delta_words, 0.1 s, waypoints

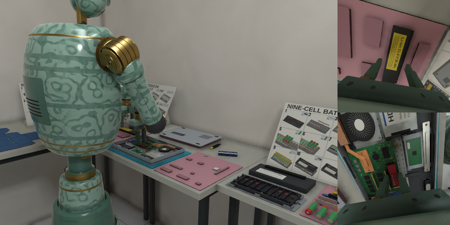R -137 469 1377, 1 100 -1, -71 0 -70, 25. L -245 455 1653, 0 100 0, 70 0 71, 63. Base. Camera 506, 0 22 97, 100 -1 0

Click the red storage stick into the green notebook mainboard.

R up 3 away 1 tipaway 0 L up 1 cw 1 B500500500
